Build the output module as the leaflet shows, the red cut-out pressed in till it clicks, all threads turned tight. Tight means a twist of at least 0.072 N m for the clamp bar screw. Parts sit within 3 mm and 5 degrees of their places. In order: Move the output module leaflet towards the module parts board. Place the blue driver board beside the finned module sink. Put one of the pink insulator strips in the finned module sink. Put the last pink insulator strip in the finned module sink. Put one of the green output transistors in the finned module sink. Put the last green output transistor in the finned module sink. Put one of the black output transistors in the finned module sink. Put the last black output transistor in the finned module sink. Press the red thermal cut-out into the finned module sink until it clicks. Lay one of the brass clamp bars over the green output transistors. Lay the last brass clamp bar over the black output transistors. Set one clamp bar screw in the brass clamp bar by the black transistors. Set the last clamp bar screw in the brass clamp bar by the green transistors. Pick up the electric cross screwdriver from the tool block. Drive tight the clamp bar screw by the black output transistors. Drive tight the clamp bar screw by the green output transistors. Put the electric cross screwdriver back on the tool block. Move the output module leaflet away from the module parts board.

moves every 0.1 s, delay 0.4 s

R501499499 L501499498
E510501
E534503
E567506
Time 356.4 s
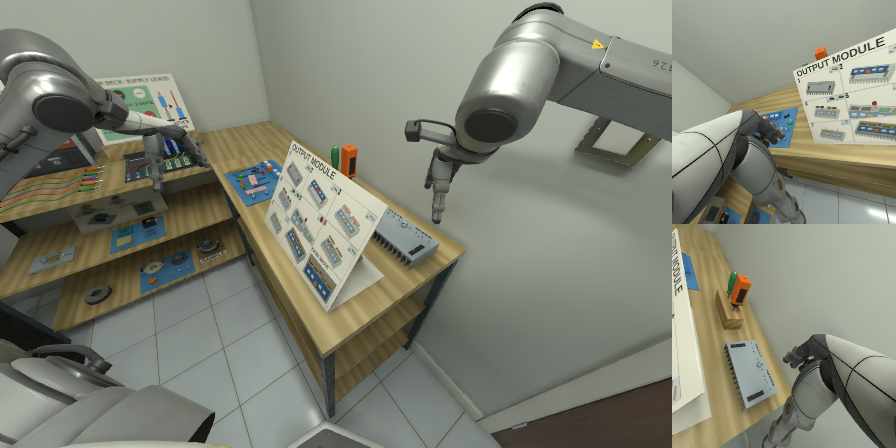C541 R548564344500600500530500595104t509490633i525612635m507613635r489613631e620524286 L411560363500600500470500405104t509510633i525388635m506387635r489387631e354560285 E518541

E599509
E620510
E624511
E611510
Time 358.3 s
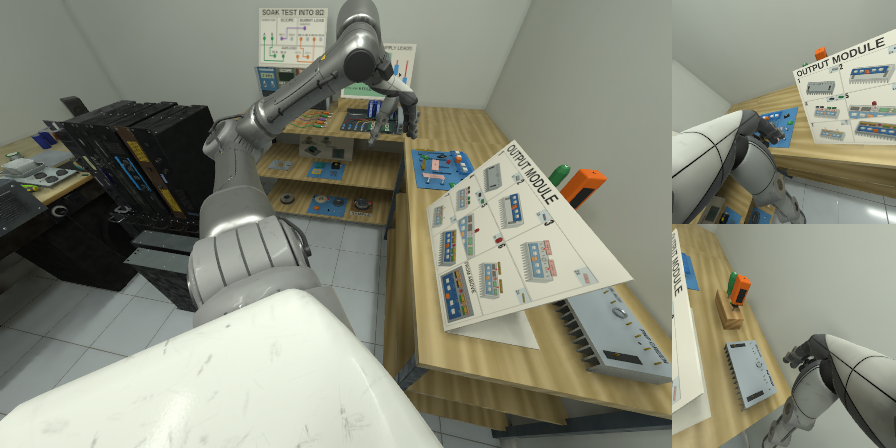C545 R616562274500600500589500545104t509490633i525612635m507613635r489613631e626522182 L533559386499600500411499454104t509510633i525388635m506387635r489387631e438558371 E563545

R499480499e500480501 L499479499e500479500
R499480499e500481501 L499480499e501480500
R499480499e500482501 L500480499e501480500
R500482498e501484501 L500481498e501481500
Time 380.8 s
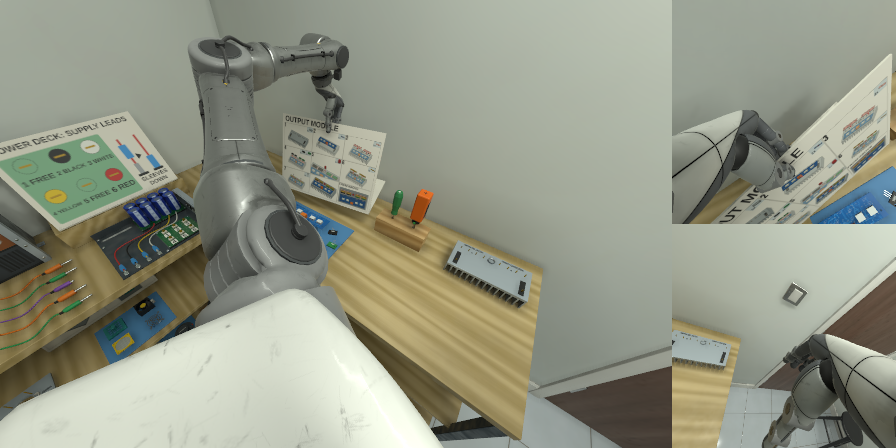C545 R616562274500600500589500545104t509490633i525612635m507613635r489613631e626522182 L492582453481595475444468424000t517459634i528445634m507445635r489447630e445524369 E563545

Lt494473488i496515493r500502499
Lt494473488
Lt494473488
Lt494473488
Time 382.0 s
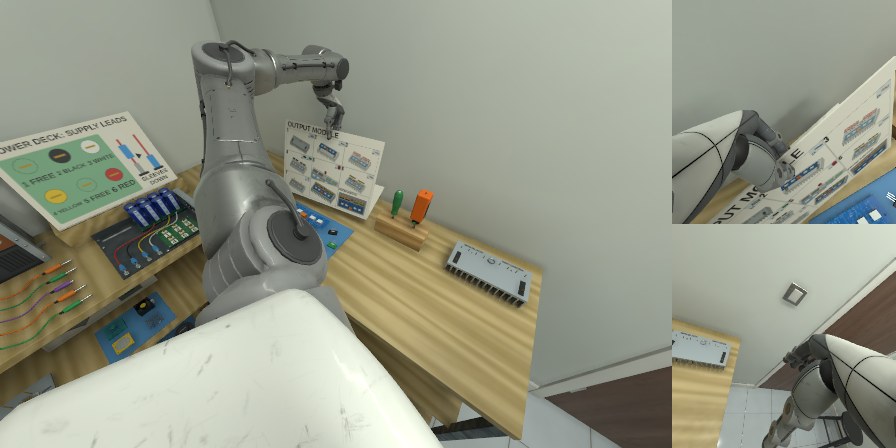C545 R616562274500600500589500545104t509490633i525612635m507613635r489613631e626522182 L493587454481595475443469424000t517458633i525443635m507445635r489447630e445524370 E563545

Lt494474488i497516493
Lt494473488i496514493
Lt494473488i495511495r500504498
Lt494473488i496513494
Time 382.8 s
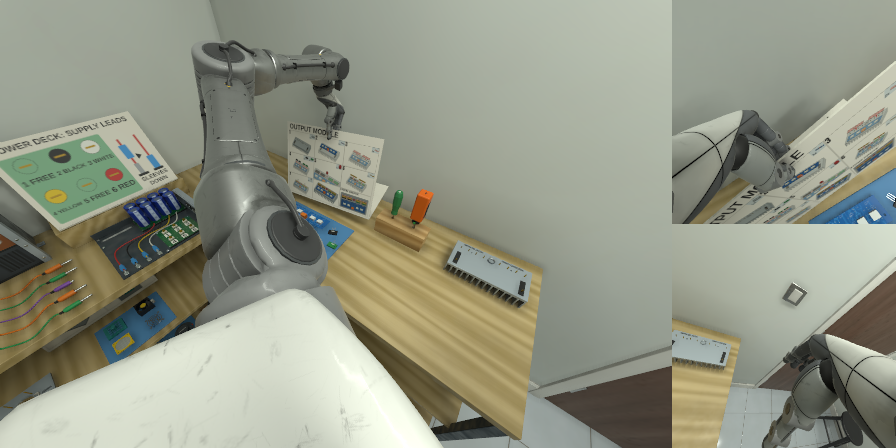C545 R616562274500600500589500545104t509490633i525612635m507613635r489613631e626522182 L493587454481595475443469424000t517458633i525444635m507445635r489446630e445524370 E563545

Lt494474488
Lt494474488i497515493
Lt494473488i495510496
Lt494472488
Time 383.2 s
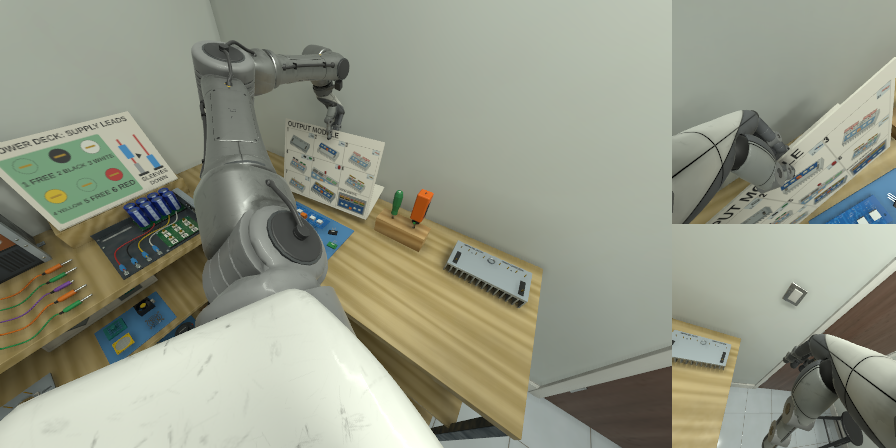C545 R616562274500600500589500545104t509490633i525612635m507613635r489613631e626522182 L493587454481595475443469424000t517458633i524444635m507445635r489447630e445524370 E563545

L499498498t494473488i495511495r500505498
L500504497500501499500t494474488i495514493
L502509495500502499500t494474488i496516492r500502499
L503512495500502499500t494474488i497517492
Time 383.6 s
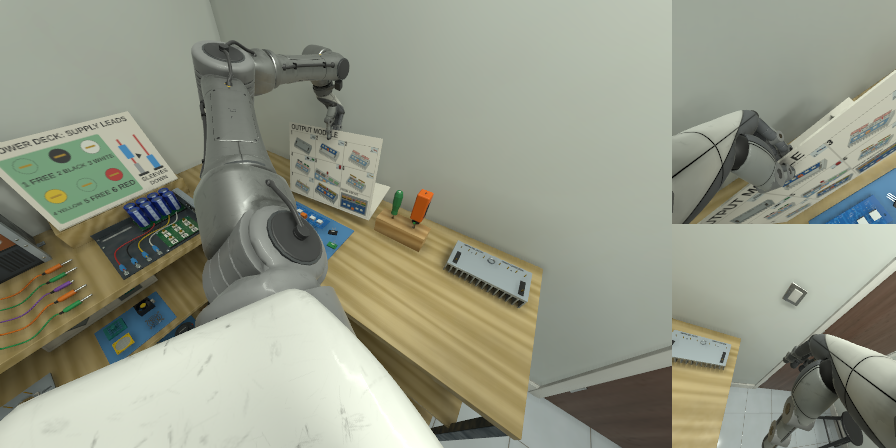C545 R616562274500600500589500545104t509490633i525612635m507613635r489613631e626522182 L493587454481595475443469424000t517459634i527445635m507445635r489445630e445524370 E563545

L502512496500502500500t494473488
L502512499500502500500t494472488i494511495
L503512502t494471488i493508497r500506497
L505510505t495472488i494510496r500505498
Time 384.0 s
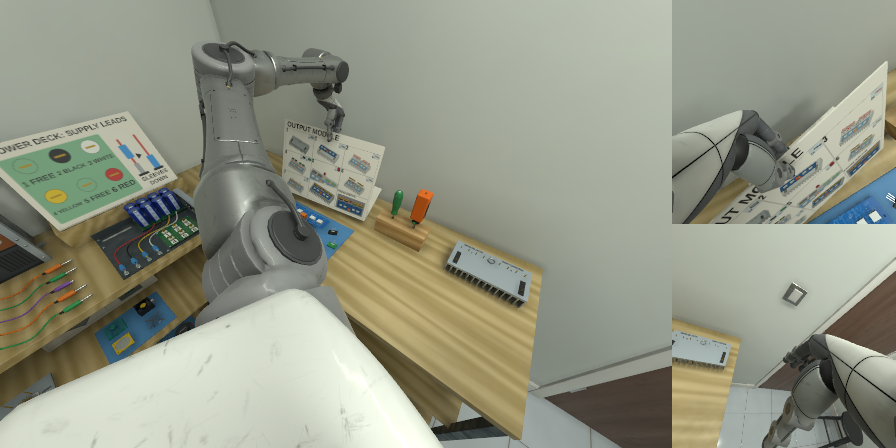C545 R616562274500600500589500545104t509490633i525612635m507613635r489613631e626522182 L493589453481595475442469425000t517458633i525443635m507445635r489448629e445525370 E563545

L507506508t494473488i495515493
L508506509t494473488i496516492m499508496
L508507510t494473488
L507507509t494473488m499507497e520511507
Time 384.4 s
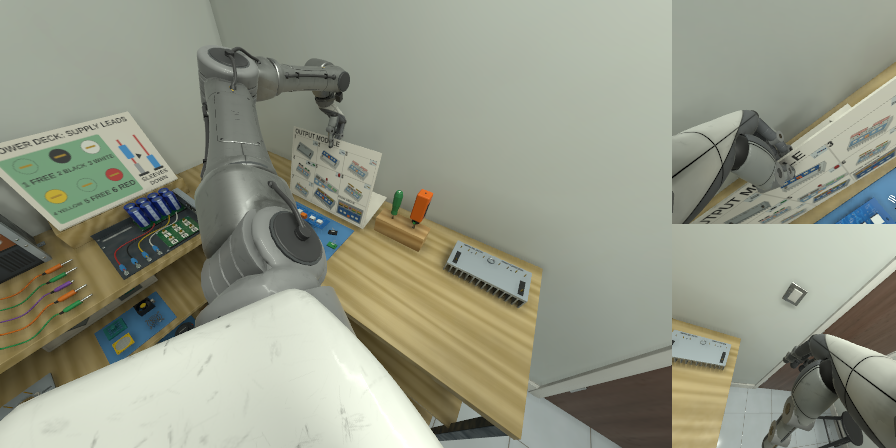C545 R616562274500600500589500545104t509490633i525612635m507613635r489613631e626522182 L495595453481595476440469426000t517458634i527444635m507445635r489445630e446527371 E563545

L507508509t494473488i495515493
L507508508t494473488
L506509508t494473488
L506508506t494474488i497517492
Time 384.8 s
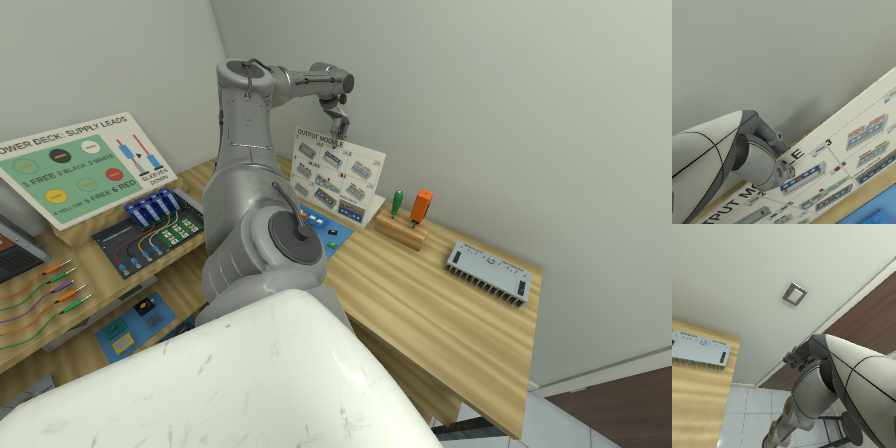C545 R616562274500600500589500545104t509490633i525612635m507613635r489613631e626522182 L498598458481595476440469426000t517458634i526444635m506445635r489445630e452532374 E563545

L505503504t494474488
L503500501t494473488
Lt494473488
Lt494473488
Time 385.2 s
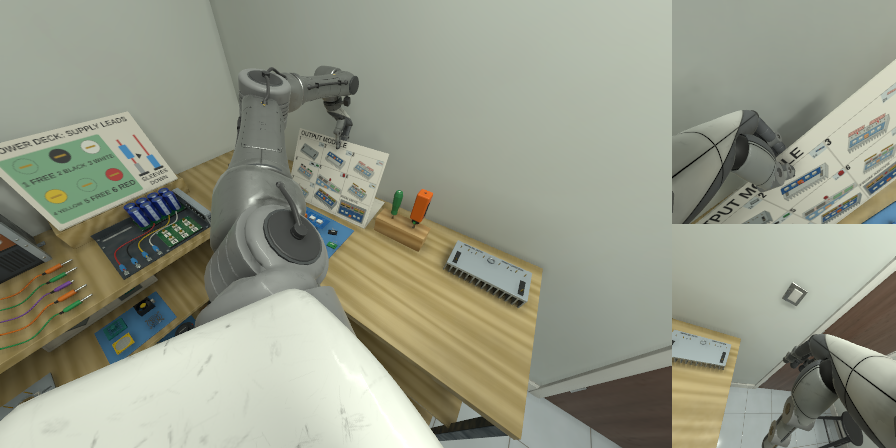C545 R616562274500600500589500545104t509490633i525612635m507613635r489613631e626522182 L501601463481595475440469426000t517458634i524444635m506445636r489445630e460536377 E563545

Lt494473488
L500499499500500500500t493473488
Lt493473488
L500499498t493473488
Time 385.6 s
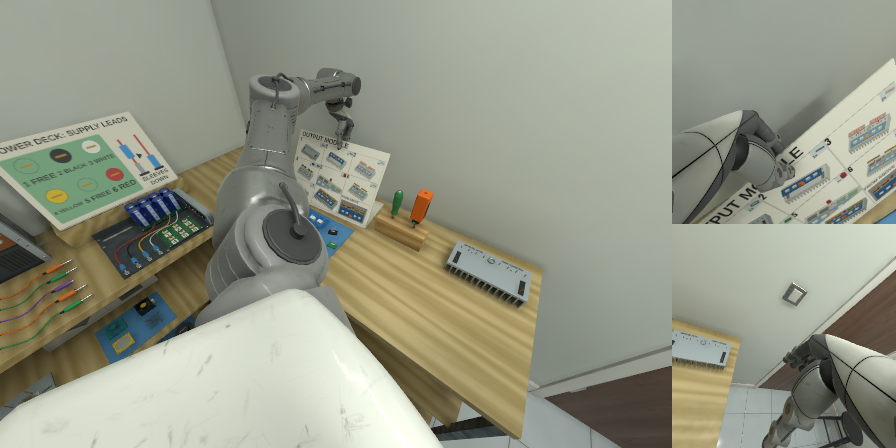C545 R616562274500600500589500545104t509490633i525612635m507613635r489613631e626522183 L503602465481595476440469426000t517458634i523444635m506445635r489445630e464538378 E563545

Lt493473488
L499498498500500500500t493473488
Lt493473488
Lt493474488
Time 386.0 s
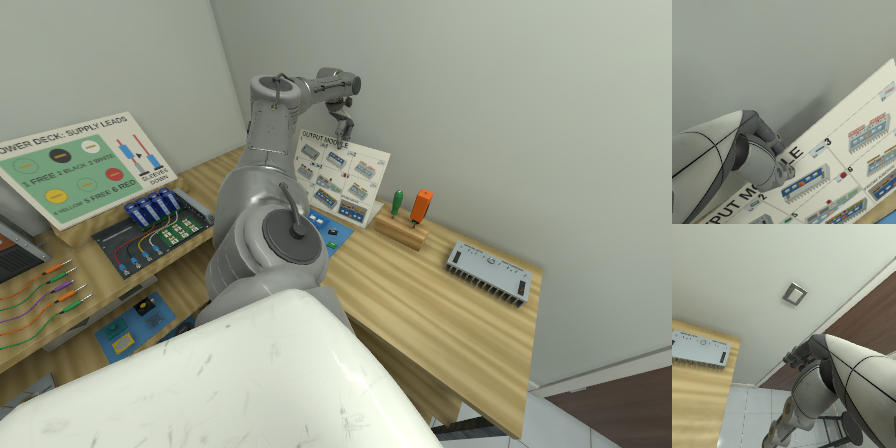C545 R616562274500600500589500545104t509490633i525612635m507613635r489613631e626522182 L502602465481595475440469426000t517458634i523444635m506445635r489446630e464539378 E563545

L500497498t492474488
Lt492474488
L499498497t494480492i499513494m500505497
L500500498501500500500t497493498i500505498m500502499r500501499
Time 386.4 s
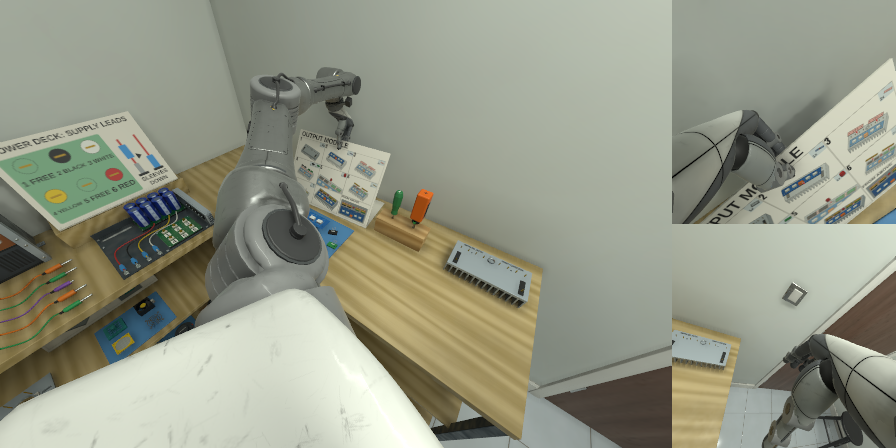C545 R616562274500600500589500545104t509490633i525612635m507613635r489613631e626522182 L502602464481595475440468426000t517458634i523444635m506445636r489446630e464538378 E563545

L500501498t500501500i499500500m500499500r500499500
L500501498501499500500i499500500
Li499499500m500499500r500499500
Lt500500499i500499500m500499500r500498500
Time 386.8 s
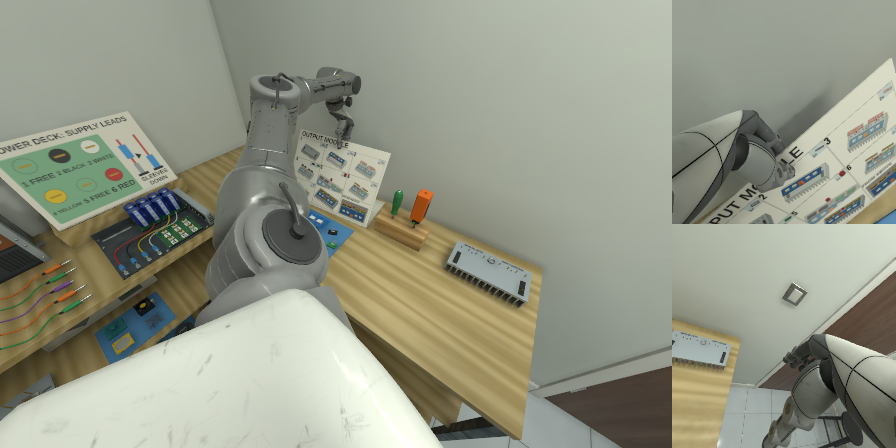C545 R616562274500600500589500545104t509490633i525612635m507613635r489613631e626522182 L502602464481595475440469426000t517458633i523444635m506445636r489446630e464538378 E563545

Lt500502500i500497500m500497500r500497500
Lt499506500i500492500m500491500r500491501
Lt498510500i501489500m500488500r500488501
Lt498512500i501488500m500487500r500488501
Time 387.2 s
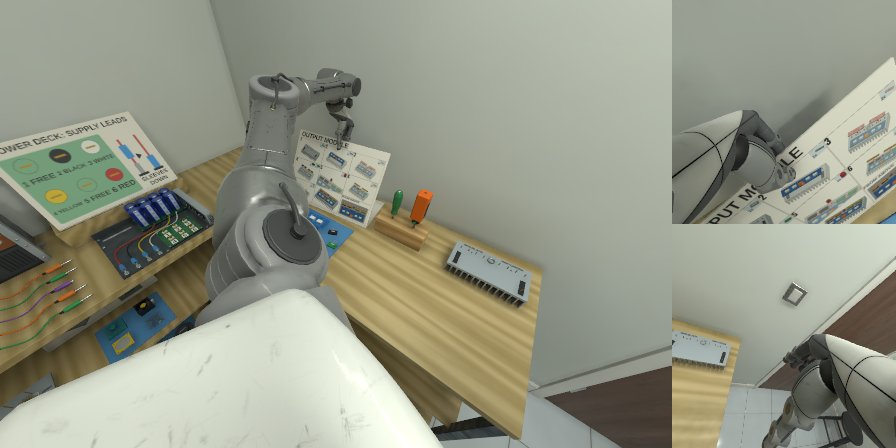C545 R616562274500600500589500545104t509490633i525612635m507613635r489613631e626522182 L503602465481595476441469426002t517461634i523443635m506444636r489445630e463538378 E563545

Lt498511500i502488500m500488500r500488500
Lt498509500i501489500m501489500r500488500
Lt499505500
Lt500501500
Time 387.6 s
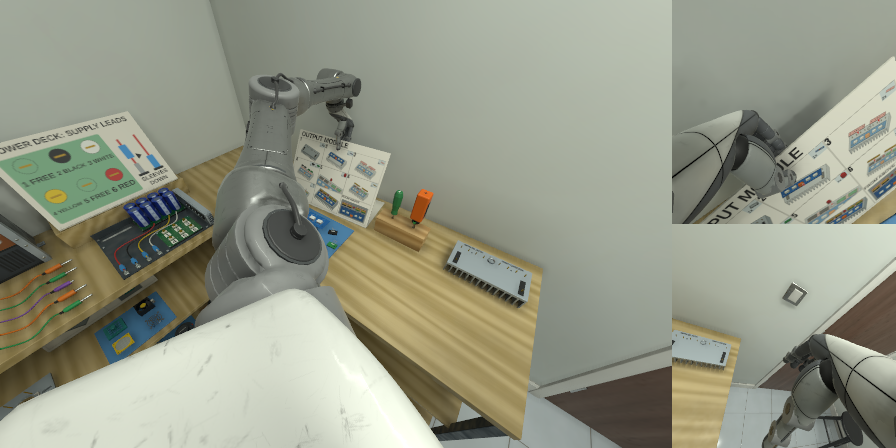C545 R616562274500600500589500545104t509490633i525612635m507613635r489613631e626522182 L503603465481595476441469426016t516467634i523435635m506435636r489436631e463538378 E563545

Lm500499500
hold
hold
hold
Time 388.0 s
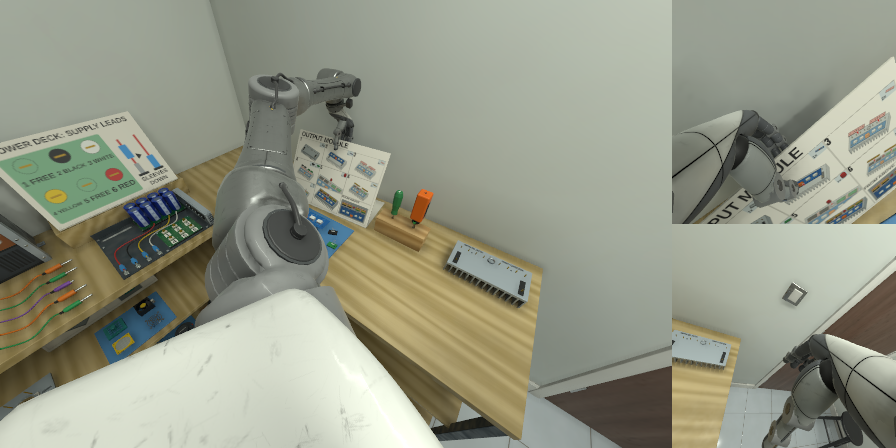C545 R616562274500600500589500545104t509490633i525612635m507613635r489613631e626522182 L503603465481595476441469426042t514479634i525421635m507421636r489421631e463538378 E563545

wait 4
L500497498
L500492499502500498500
L501487499504500497500
L500485499505500497500
L500484499505500497500
L500482499504500497500
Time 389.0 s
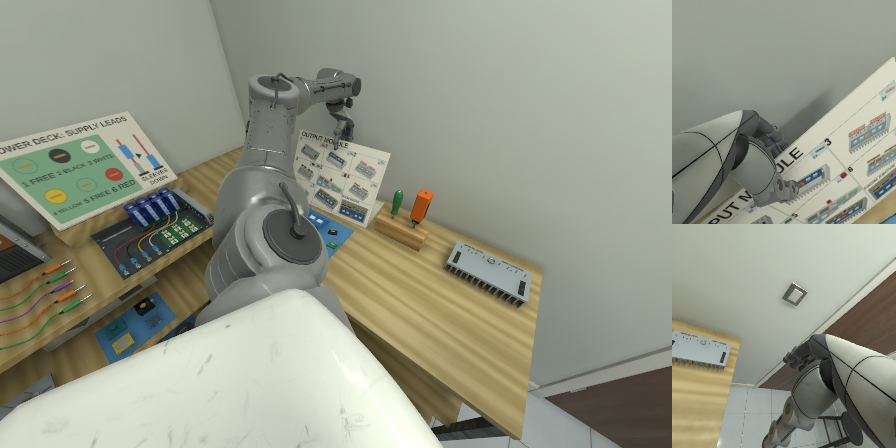C545 R616562274500600500589500545104t509490633i525612635m507613635r489613631e626522182 L503602465481595476441470425042t514478634i525420635m507420636r489420631e463538377 E563545

L500479498504500496500
L497472494505500496500
L491468488506500495500
L481478477505500496500
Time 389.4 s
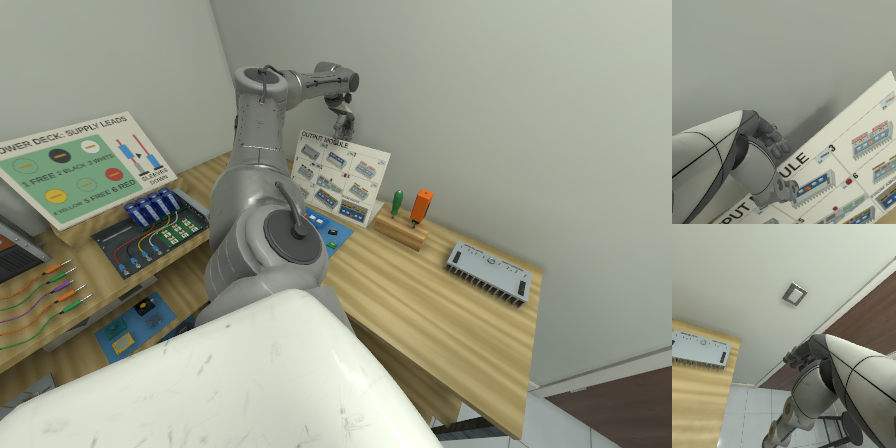C545 R616562274500600500589500545104t509490633i525612635m507613635r489613631e626522182 L503596466486597483439478424042t514478634i525420635m507420636r489420631e458535376 E563545

L472493466504499497500
L469503462503499497500
L469508462502499497500
L469510463501499498500
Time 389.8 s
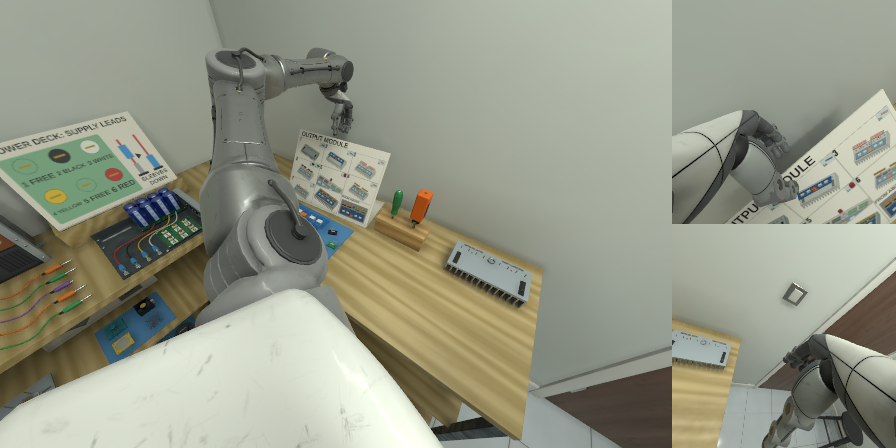C545 R616562274500600500589500545104t509490633i525612635m507613635r489613631e626522182 L501585463492599491438488422042t514478634i525420635m507420636r489420631e449527372 E563545

L469512463501500498500e479477473
L470514464501500498500e482480474
L470517465502499498500e487482477
L471521466e492484482
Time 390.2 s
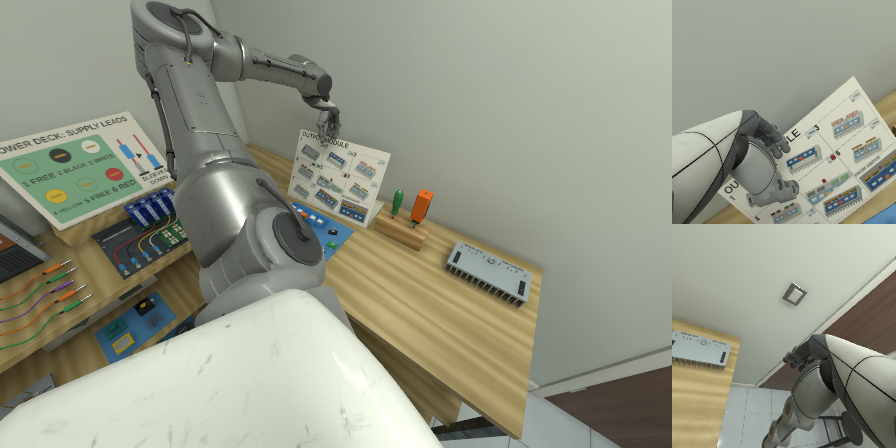C545 R616562274500600500589500545104t509490633i525612635m507613635r489613631e626522182 L489587448495600496439494421042t514478634i525420635m507420636r489420631e433512359 E563545

L474524469500500499500e497487488
L480522476500500499500
L485519482
L488517485e516490504
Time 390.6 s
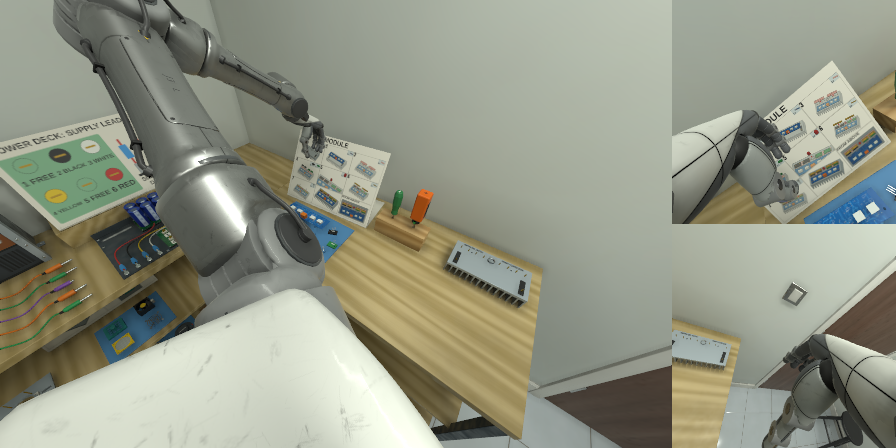C545 R616562274500600500589500545104t509490633i525612635m507613635r489613631e626522182 L476594433498600499440498420042t514478634i525420635m507420636r489420631e425501347 E563545

L487519483500500499500e529486509
L484525479e532490513
L481529478501500500500e523499514
L482528480e511507512
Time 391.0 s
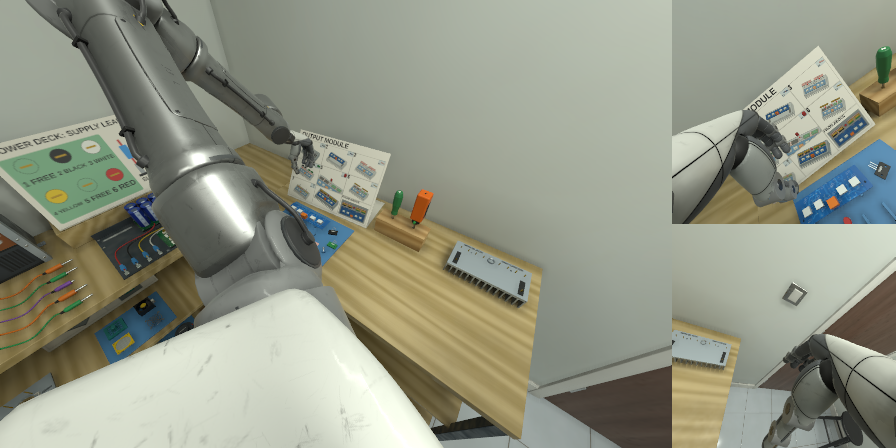C545 R616562274500600500589500545104t509490633i525612635m507613635r489613631e626523182 L468603424499600499440499420042t514478634i525420635m507420636r489420631e426496343 E563545

L484523483
L488516487500500500500
L492510490
L497504494
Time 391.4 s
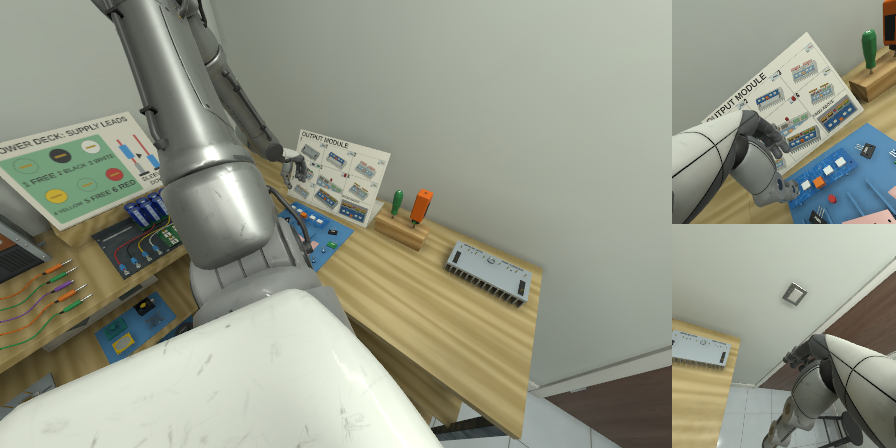C545 R616562274500600500589500545104t509490633i525612635m507613635r489613631e626522183 L461615416500600500440500420042t514478634i525420635m507420636r489420631e437492348 E563545

L499500498500500500500
hold
hold
hold
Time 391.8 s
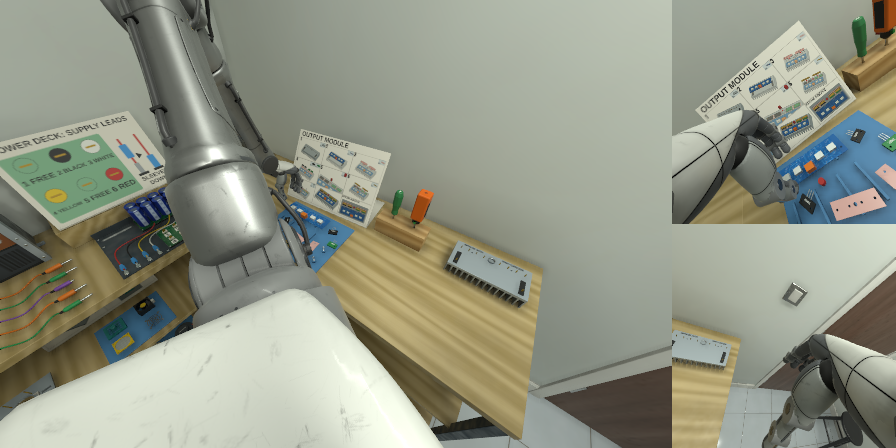C545 R616562274500600500589500545104t509490633i525612635m507613635r489613631e626522182 L457621411500600500440500420042t514478634i525420635m507420636r489420631e438494350 E563545

hold
Lt500502501i500497501m500502499
Lt498510502i498488502m499515490r499508497
Lt497521501i495477501m499530471r499525483
Lt496526498i494474498m500528459r500534461
Lt497521497i494481497m501513463r500526449
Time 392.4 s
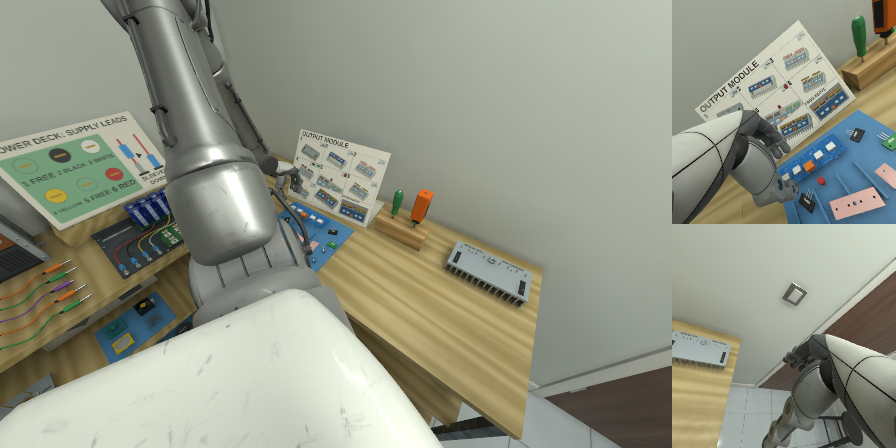C545 R616562274500600500589500545104t509490633i525612635m507613635r489613631e626522182 L457621412500600500440500420042t514478634i525420635m507420636r489420631e438495350 E563545

Lm501501478r501510462
Lm500501489r501501482
Lm500501494r501500494
Lt500498501i500501500r500500498
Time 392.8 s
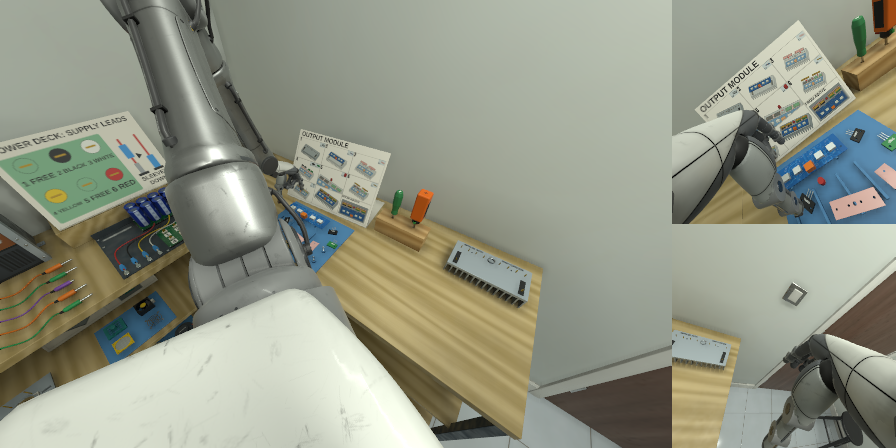C545 R616562274500600500589500545104t509490633i525612635m507613635r489613631e626522182 L457621412500600500440500420064t510502634i519393636m506452598r488453600e438495350 E563545

L502506501t501493501i500504501
L506516505t502489501i500507501
L509524510501499499500t502489500i500509501
L510528512t502490500i500510500
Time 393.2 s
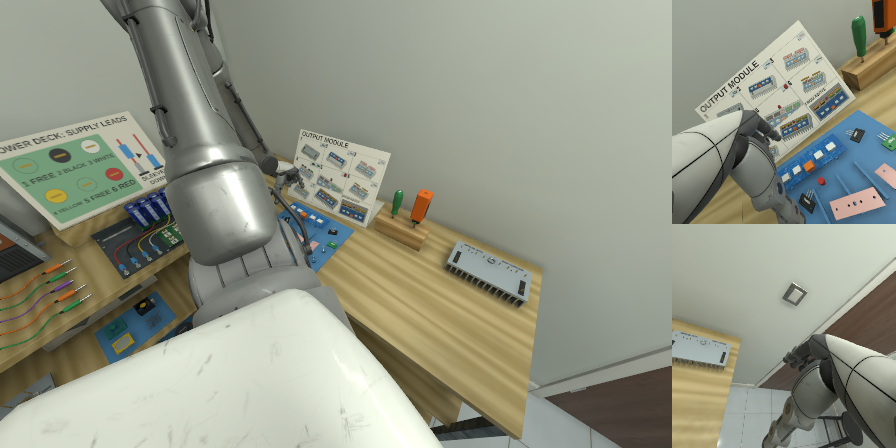C545 R616562274500600500589500545104t509490633i525612635m507613635r489613631e626522182 L457621412500600500440500420074t509510633i516388634m506453581r489457572e438495350 E563545

L510530511501499500500t502491497i500510500
L509531510501499500500t502490493i500510496
L507531507t503490491i500510493
L504530504501499500500t503491491i500510490
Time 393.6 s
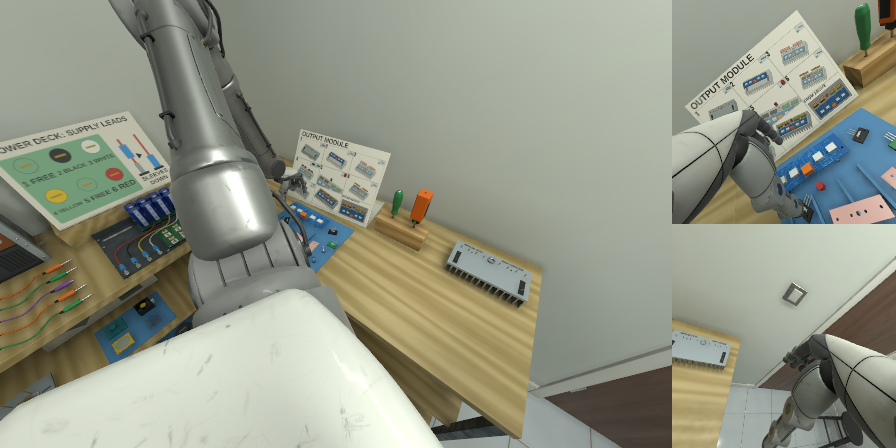C545 R616562275500600500589500545104t509490633i525612635m507613635r489613631e626522183 L460629415501600501440501420057t511497634i517397636m506453580r489457572e438500355 E563545

L501525502t502491495i500509492
L500518500t501492498i500509496
L500510499t501494499i501509498
Li500503500
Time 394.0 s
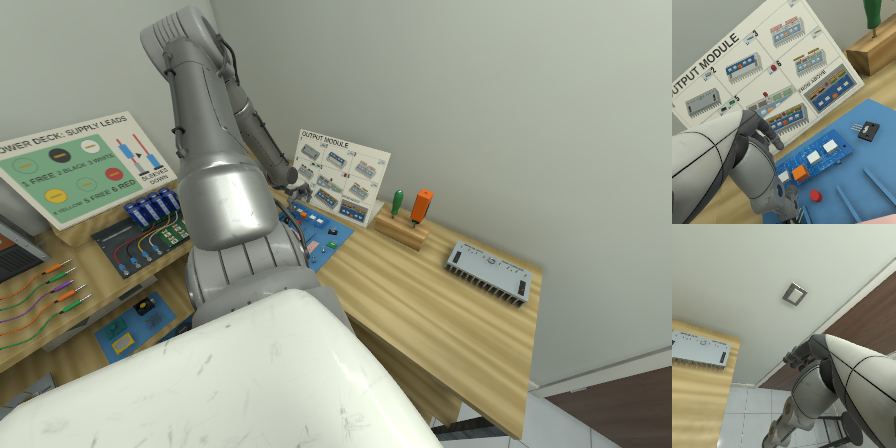C545 R616562274500600500589500545104t509490633i525612635m507613635r489613631e626522182 L464644419501600501441502419036t514484626i517412630m506453580r489457572e438513362 E563545

Lt500497500i500504500
Lt499505502i501504499
Lt500501500i500501500
Lt500498499i500501500
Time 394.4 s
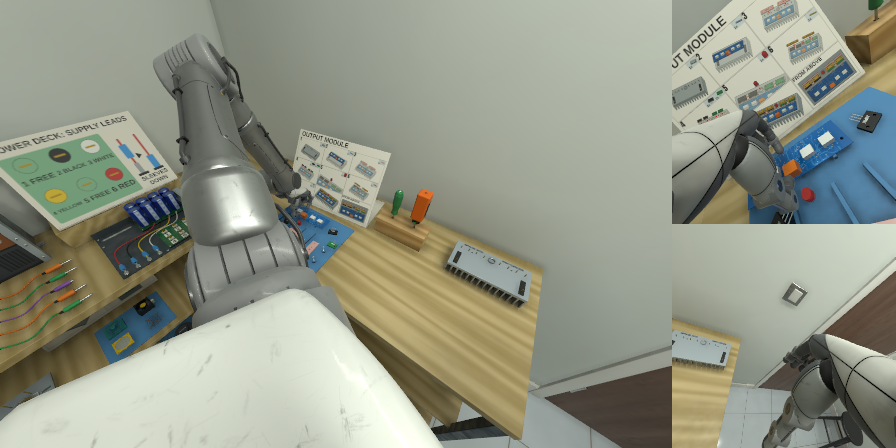C545 R616562274500600500589500545104t509490633i525612635m507613635r489613631e626522182 L464651420501600502442502419021t515475622i517424624m506453580r489457572e436522365 E563545

Lt501490497i501507498m500500499r500499498
Lt500499500i500501500r500500499
Lt500500501m500500501r500500501
Lm500500501r500500501
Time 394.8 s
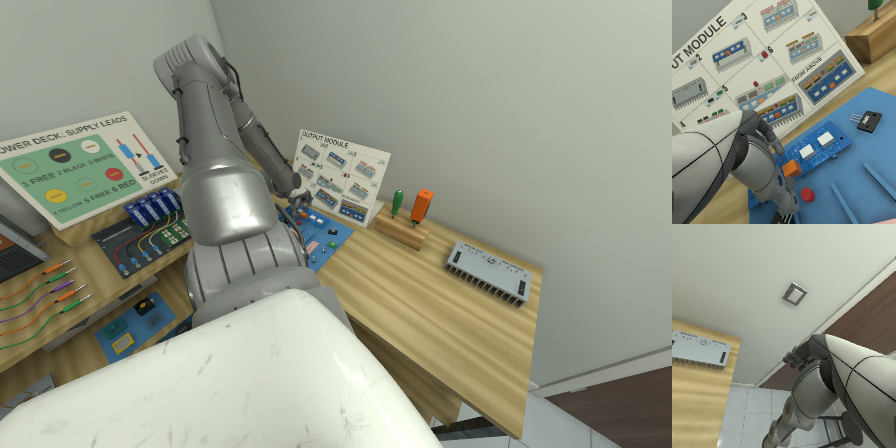C545 R616562274500600500589500545104t509490633i525612635m507613635r489613631e626522182 L464651420501600502442502419021t515476623i518426624m506453580r489457572e436522365 E563545

hold
Li500499500
L499504499500500499500
L499511499
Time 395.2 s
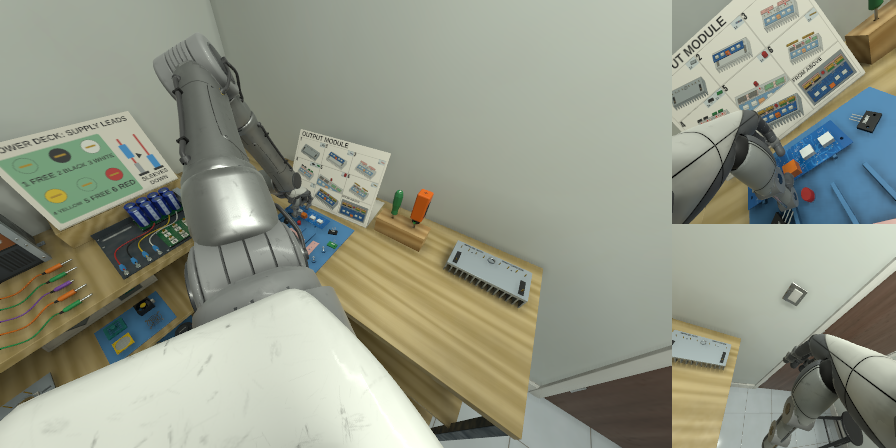C545 R616562274500600500589500545104t509490633i525612635m507613635r489613631e626522182 L464651420501600502442502419017t516473622i518427624m506453580r489457571e436522365 E563545

L499514499
L499512500
L499507499
hold
hold
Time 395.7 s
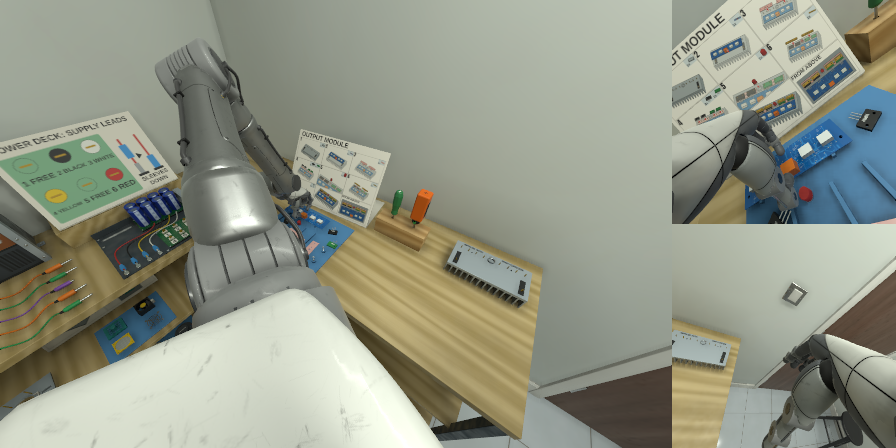C545 R616562274500600500589500545104t509490633i525612635m507613635r489613631e626522182 L464654420502600501442502419017t516472623i518426624m506453580r489456571e435525366 E563545

Lt500498500i500501500
Lt501495500i500505500
Lt501494500
Lt501494500i501505500
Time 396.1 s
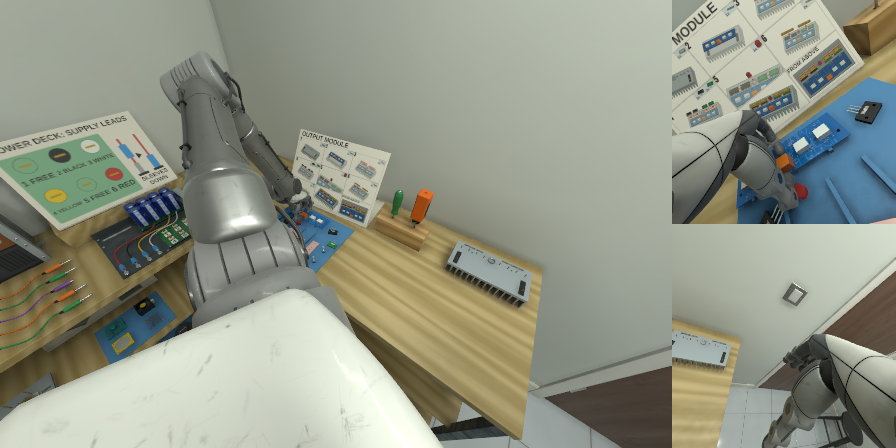C545 R616562274500600500589500545104t509490633i525612635m507613635r489613631e626522182 L464657420502600502442502419017t516472623i518426624m506453580r489456571e435528366 E563545

Lt501494500i501505500
Lt501494500i501505500
Lt501494500i500501500
Lt500495498i500505498
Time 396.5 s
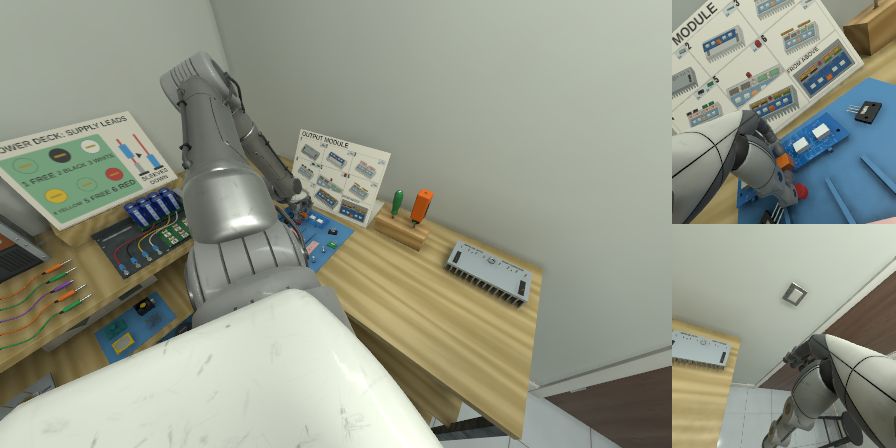C545 R616562274500600500589500545104t509490633i525612635m507613635r489613631e626522182 L464657420502600502442502419011t517468623i518429624m506453580r489456571e435528366 E563545

Lt501491496i502510495m500500497r500500497
Lt501487494i503516492
Lt501487495i502514493m500500496r500500497
Lt501487495i502514494m500500497r500500497
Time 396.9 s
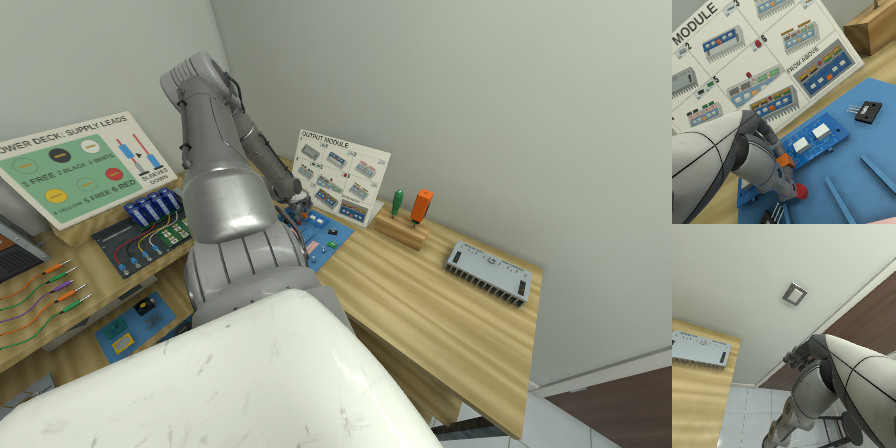C545 R616562274500600500589500545104t509490633i525612635m507613635r489613631e626522182 L464657420502600502442502419005t517463623i519432625m506453580r489456571e435528366 E563545

Lt501487495m500500497r500500497
Lt501486495m500500497r500500497
Lt501486495m500500497r500499497
Lt501487495m500500497r500499497
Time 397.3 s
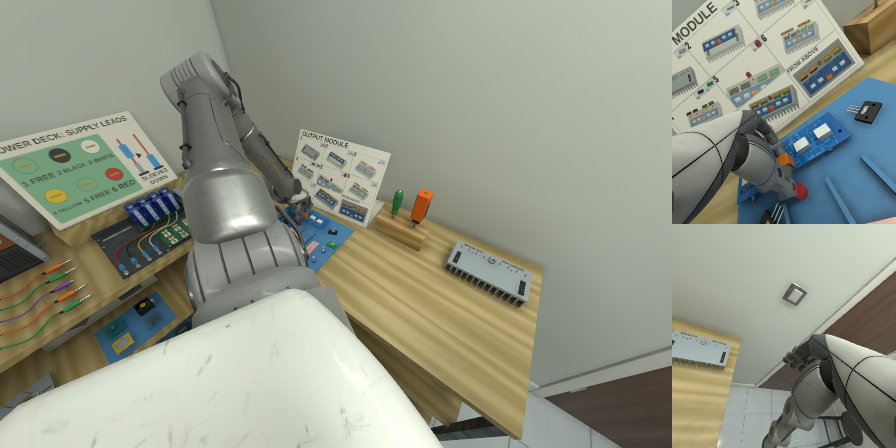C545 R616562274500600500589500545104t509490633i525612635m507613635r489613631e626522182 L464657420502600502442502419003t518462622i519434623m507453577r489456568e435528366 E563545

L499495499t501487495m500500497r500499497
L499490499t501486495m500500497
L500486499t501486495m500499498r500499498
L500484499t501486495m500499498
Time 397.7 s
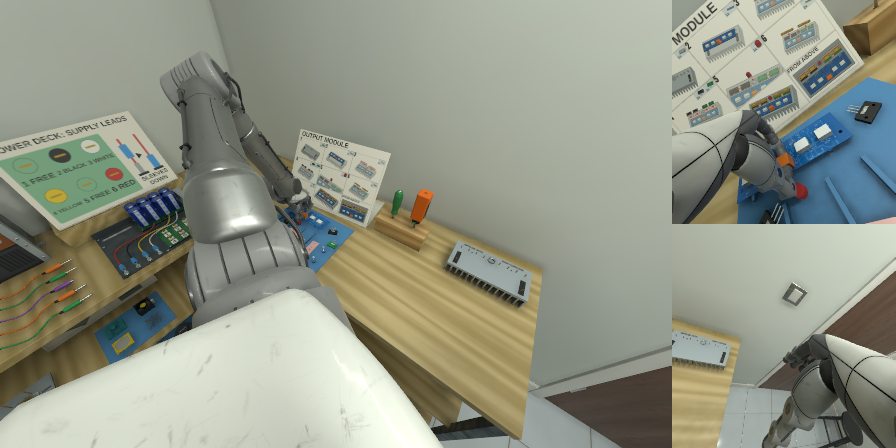C545 R616562274500600500589500545104t509490633i525612635m507613635r489613631e626522182 L464657420502600502442502419003t518462622i520434624m507453573r489456564e435528366 E563545

L500479499496500500500t501487495r500499499
L501472499492500499500t501487495
L503474498491500499500t501486495r500499500
L504481498492500499500t501486495
